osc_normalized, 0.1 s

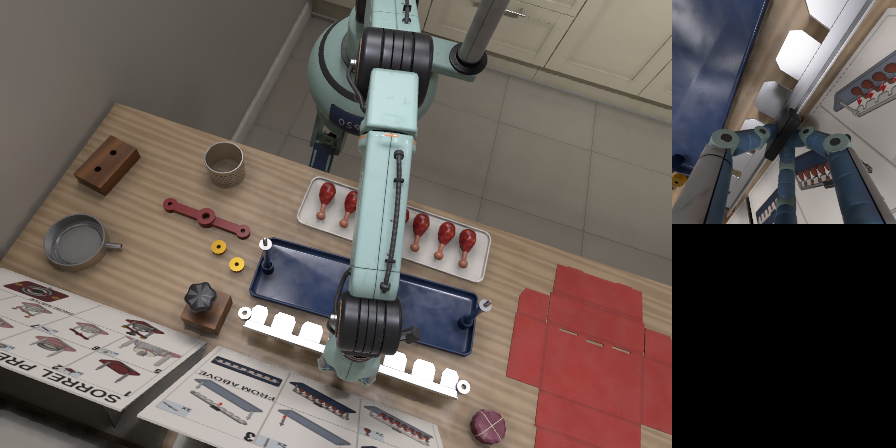R 648 117 80, -1 1 -100, 100 -3 -1, 6, tips 0 -16 145, 5 7 141, -5 7 141. Base. Camera 826 71 910, -46 -5 -89, -27 96 9

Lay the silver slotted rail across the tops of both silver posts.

[-0.072, 0.005, 0.125, -0.012, 0.003, 0.020, 0.66, 0.000, 0.000, 0.000, 0.000, 0.000, 0.000, 0.000, 0.000, 0.000, 0.000, 0.000, 0.000]
